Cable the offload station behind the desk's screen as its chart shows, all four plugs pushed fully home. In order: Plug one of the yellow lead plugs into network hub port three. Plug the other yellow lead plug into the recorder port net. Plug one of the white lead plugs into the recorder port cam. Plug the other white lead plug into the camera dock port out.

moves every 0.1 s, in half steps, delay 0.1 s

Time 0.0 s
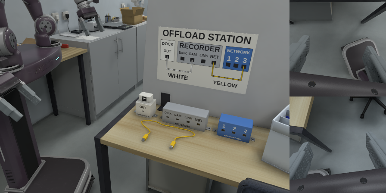C526 R407591410568573492490498401094e364485439 L431561566539590479443506418094e355471558

hold
B500498502
B499494507
R500500500 B499487514
B498480522
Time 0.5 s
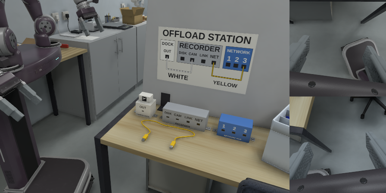C526 R408591409568573492491498400094e364485438 L430561567539590479444505418094e355471557

B498473530
L500498496 B497467537
B497461543
B497455550
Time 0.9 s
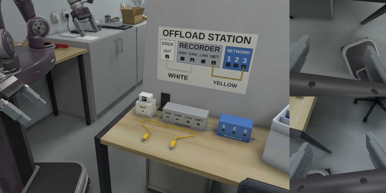C526 R415591404568573498498498400094e369485430 L425561563540590482450506414094e350471547

B497449556
B497445560
B497439567
B497436571
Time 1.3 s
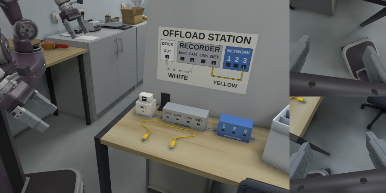C526 R431591395568573510516498401094e380485414 L413561552543590490466506406094e343471527

B497432575
B497429578
B497427581
B497425583
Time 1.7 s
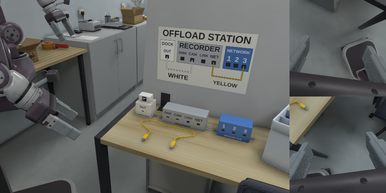C526 R454591387564573524538498407094e399485395 L401561537544590500488506401094e339471498

B498425583
B498424584
B498423585
B497425583
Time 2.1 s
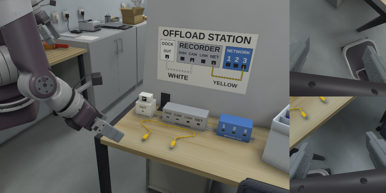C526 R480591385556573539559498419094e425485379 L393561518543590510512506401094e341471465

B497426582
B497428579
R500498504 B497429577
B497432575
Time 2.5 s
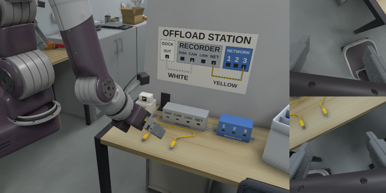C526 R502591388547573550574498433094e453485371 L389561500540590519532506405094e351471434

B497437571
B497442564
B497446560
B497451554
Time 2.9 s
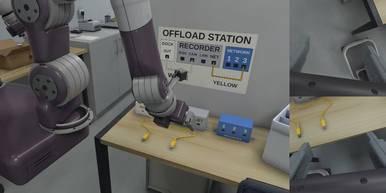C526 R525591396534573559587498451094e478485368 L390561480534590528553506415094e366471410

B498456548
B498462541
B498469535
B498475528
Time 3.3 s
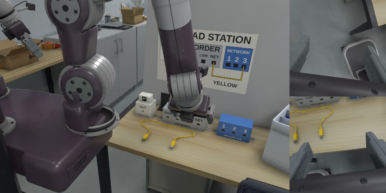C526 R538592404526573563593499464094e496485370 L393561469530590532563506423094e379471395

B498482520
B498489512
B499495506
hold
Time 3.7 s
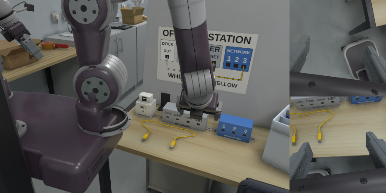C526 R542592407523573564595498469094e503485371 L394561465529590533568506426094e385471389

hold
hold
hold
hold
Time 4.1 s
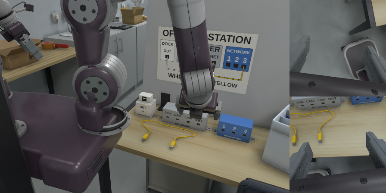C526 R542591408523573564595498469094e504485372 L394561465529590533568506427094e386471389

R493504513499496512460
R485512531495490526460
R475520546488484539464
R468528553479480546500
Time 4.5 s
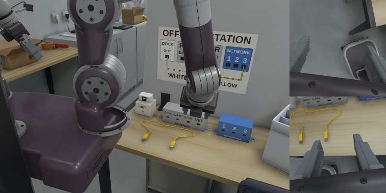C526 R540593411511576564596509473041e507485373 L394561465529590533568506426094e386471389

R464534557467480547500
R466538557456482540500
R468540555447484527500
R474542556440488514500
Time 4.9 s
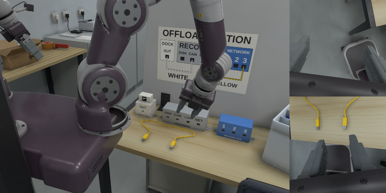C526 R533601423477588541592533480041e517487387 L394561465529590534568506427094e386471389

R480544558438492496500
R488542561444496482500
R492536559457500473500
R493530552469504471500
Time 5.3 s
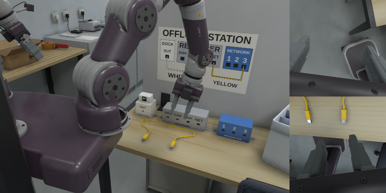C526 R530610436479598500594520473041e516493409 L394561465529590533568506427094e386471389

R494522536481504474500
R496514524490502481500
R497508512495502489500
hold
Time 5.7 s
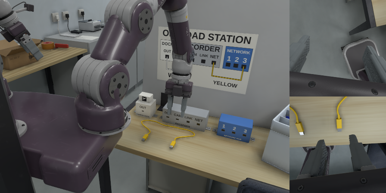C526 R529615444495599487595501470041e510499422 L394561465529590533568506427094e386471389

hold
hold
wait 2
R498496496
hold
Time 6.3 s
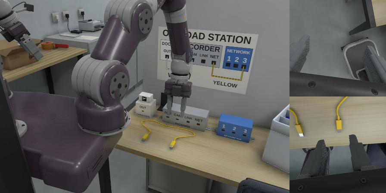C526 R529615444496599486595500470041e510499422 L394561465529590533568506427094e386471389

hold
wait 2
R500508498e500508498 L498508498e500510500
R498522498e500524498 L498524498e500524500
R498540498e500540500 L498540498e500538502
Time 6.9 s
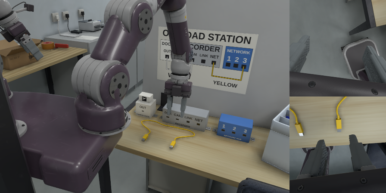C526 R529615444496599486595500470041e510499422 L394562465529590533568506426094e386472389

R498550500e502548504 L500550500e499542506
R500552498e504550504 L500552500e499544506
R500546498e502544500 L500546498e500544502
R498542498e500544500 L498542498e500544498
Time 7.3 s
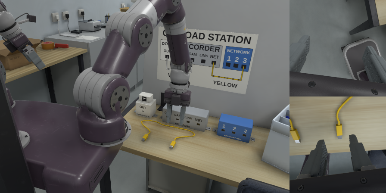C526 R529625444496599486595500470041e510509423 L394572465529590533568506426094e385480390

R498538498e498542498 L498540498e500544498
R498534498e496538496 L498536498e501544494
R500522500e497528494 L498524498e501538490
hold
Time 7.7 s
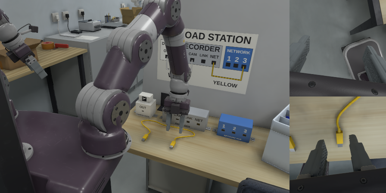C526 R529634443496599486595500470041e510518422 L394581465529590533568506426094e385489390

hold
hold
hold
hold
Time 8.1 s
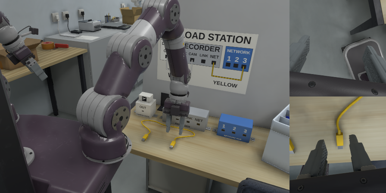C526 R529635443496599486595500470041e510519422 L394582465529590533568506427094e386492389

R493514487498500500487
R491530475
R489542473496500502500
R492546479
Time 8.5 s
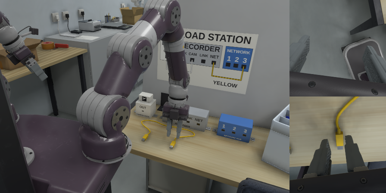C526 R528639441495599485595500470028e510520423 L394582465529590533568506426094e386492389

R495542487
R497532494
R498520498
R498510498500498500473
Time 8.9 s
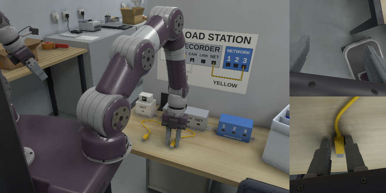C526 R527647439495599484595500469028e513526426 L394582465529590533568506426094e386492389

hold
hold
hold
hold
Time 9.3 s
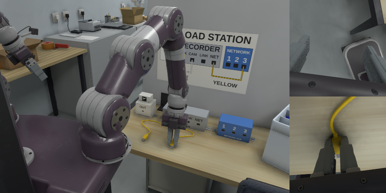C526 R528647438496599484595500470014e513526426 L393582465529590533568506426094e386492389

hold
R506498497502490502500
R519484496506478501500
R533476493510456501500
R543474490514436499500
R551480489516422500500
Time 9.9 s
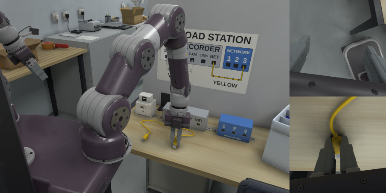C526 R531645438497599487599501486014e514524423 L394582465529590533568506426094e386492389

R555484492515416495500
R557488492511414493500
R559490492509414491500
R561490492507416489500
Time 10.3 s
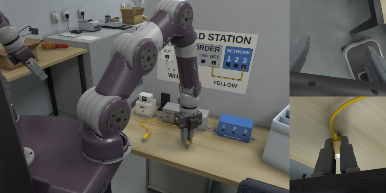C526 R543641436504600497590498544014e518521416 L394582465529590533568506426094e386492389

R561492490505414488500
R559494490503414488500
R561494490501414488500
R561494492499414488500
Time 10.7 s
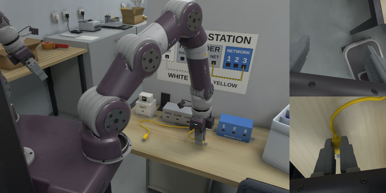C526 R554640434510599505555491583014e523521411 L394582465529590533568506426094e386492389

R563496492497414490500
R563496492495414489500
R565498495493414491500
R565498497493414491500
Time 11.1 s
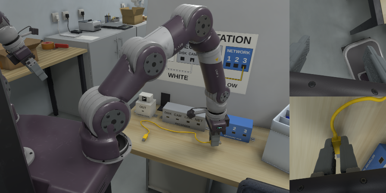C526 R567640432512599511496490599014e529524407 L394582465529590533568506426094e386492389

R565498497493414491500
R566498499495414491500
R566500503495416493500
R562502506496430496500
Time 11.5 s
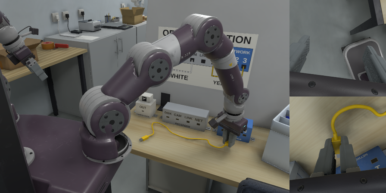C526 R583639431510599513432497574014e535530404 L394582465529590533568506426094e386492389

R553504510498448496500
R541506514502472496500
R530506519
R515502514502498498500
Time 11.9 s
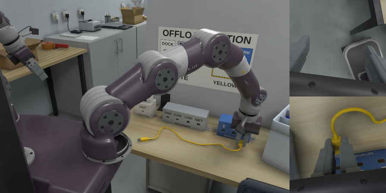C526 R594641433506599514410500543014e541540403 L394582465529590533568506426094e386492389

R503498506
hold
hold
hold
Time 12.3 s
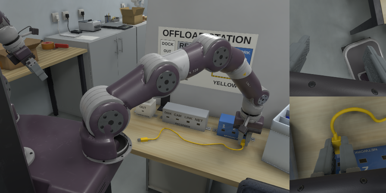C526 R596641435507599515409500542014e542542404 L394582465529590533568506426094e386492389

hold
R498498500
R498498502
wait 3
R498494500
R502492504
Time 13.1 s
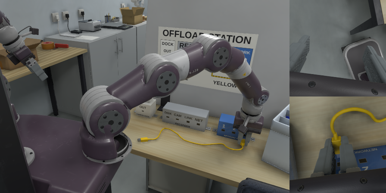C526 R596641435507599515409500542014e542542404 L394582465529590533568506426094e386492389

R503490506502498498500
R503490506
R503490506
R503492508
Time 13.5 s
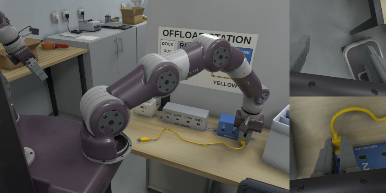C526 R597640436507598516409500541014e542542404 L394582465529590533568506426094e386492389

R503494510
R503496510
R503498508
R503496510
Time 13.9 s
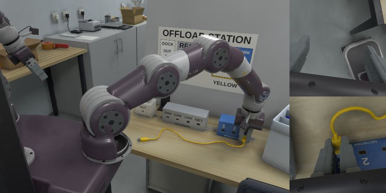C526 R598640438507598516409500541014e542543405 L394582465529590533568506426094e386492389

R505496513
R505498515
R505498515
R506498517
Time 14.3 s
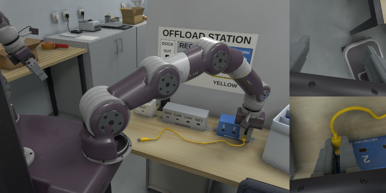C526 R599639439507599515409500541014e542545406 L394582465529590533568506426094e386492389

R508498521
R510498523
R508498521
R509498525
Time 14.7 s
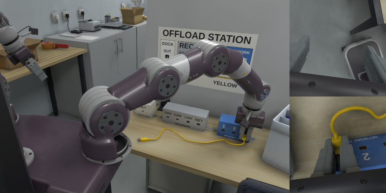C526 R600639441506599514409500541014e543547407 L394581464529590533568506426094e386492389

R500500502502500498500
R500500502
hold
R499498506
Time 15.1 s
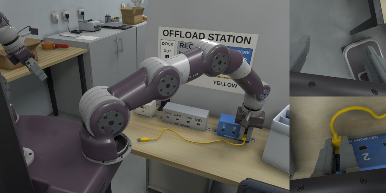C526 R600639441507599515409500541014e543546407 L394581464529590534568506427094e386492389

hold
hold
R498498504504498496500
R496498500
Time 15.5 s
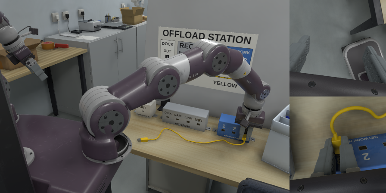C526 R600639441507599515409500541014e543546407 L394582465529590533568506427094e386492389

hold
hold
R498496504
R499496506
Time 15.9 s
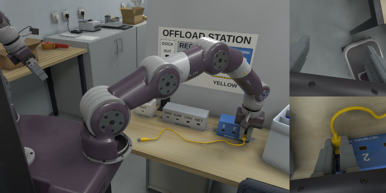C526 R600640441508598516409501541014e542545406 L394582465529590533568506427094e386492389

R499496508500500500500
hold
hold
R500498504502500500514
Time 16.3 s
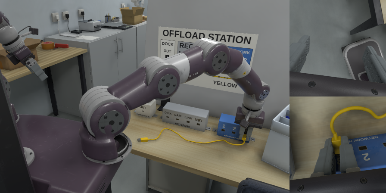C526 R600640441508599515409501541014e542546407 L394582465529590533568506426094e386492389

hold
R498498502
R498494498
R491474493
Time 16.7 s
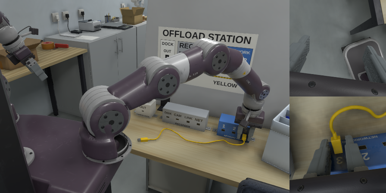C526 R599639441507599516409500541028e542546407 L394582465529590533568506427094e386492389

R481450488500498498500
R460428482501496494500
R438420479499492492512
R417422481497476488500
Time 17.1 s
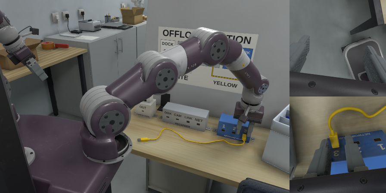C526 R596631439509598516408502540028e538535405 L394582465528590533568506427094e386492389

R405430484496456483500
R399446487494444481500
R394456491492438481500
R392466493490436483500
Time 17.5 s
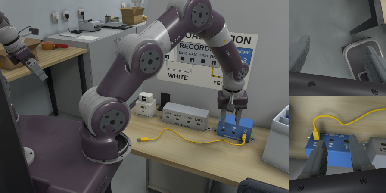C526 R578617437517597518402514514040e523515401 L394582465528590533568506427094e386492389

R392476495490434483500
R392484499490430485500
R391490501487428491500
R391498503484428496500
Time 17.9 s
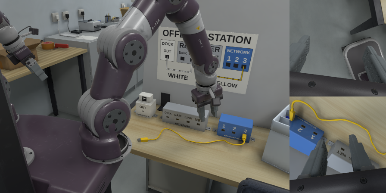C526 R556612436521596520409527468040e507504398 L394582465528590533568506427094e386492389

R393504505484426502500
R395512507485424507500
R395518507485424510500
R398526510486424515500
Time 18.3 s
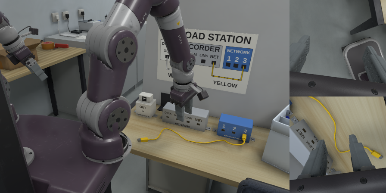C526 R534613438512598518439521424040e498501398 L394582465529590533568506427094e386492389

R400532512486424519500
R406544512488424521500
R414552515488428521500
R430558515490442519500
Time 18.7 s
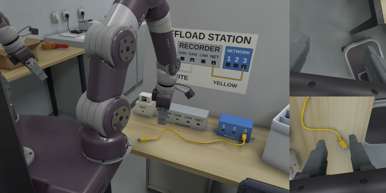C526 R514620441494599509485508401040e496504405 L394582465529590533568506427094e386492389

R450558513490462517500
R473550509493480511500
R487538507495492508500
R496520504498498504500
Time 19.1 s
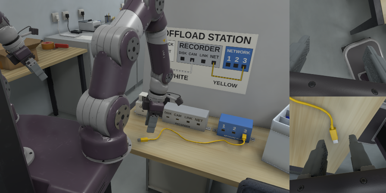C526 R503631444482598498515500401040e499513418 L394582465529590533568506427094e386492389

hold
R500500498
hold
R498502500500502500484
